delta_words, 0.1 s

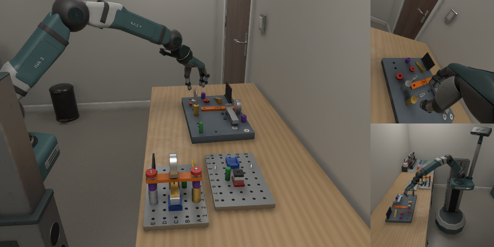R 36 423 1153, 2 100 2, 81 -3 59, 46, tips 15 17 124, 21 77 126, 4 78 126. Base. Camera 596, -1 46 89, 100 2 0

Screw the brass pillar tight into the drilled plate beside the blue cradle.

R left 1 down 10 away 3 tipaway 0 close 1t499500500i500501500m500501500 B500500500
